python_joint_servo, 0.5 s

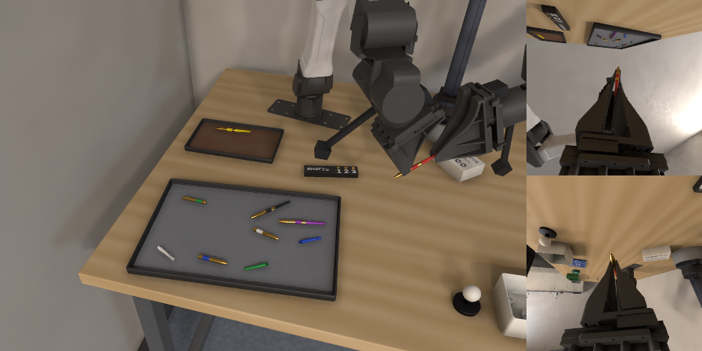R joints 35 16 87 70 54 -92, 333 -34 922, -26 53 -81, -80 -59 -14, 5. L joints 50 -24 150 -18 85 -10, 291 15 938, 55 -78 -30, 83 53 14, 16. Camera 958 11 1398, -69 -33 -64, -43 90 0
right.servo_j([0.606, 0.287, 1.522, 1.218, 0.948, -1.611])
right.gripper.move(0.005)
left.servo_j([0.875, -0.420, 2.613, -0.321, 1.492, -0.176])
left.gripper.move(0.016)

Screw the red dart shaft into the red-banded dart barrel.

right.gripper.move(0.001)
left.servo_j([0.875, -0.420, 2.613, -0.279, 1.730, 0.904])
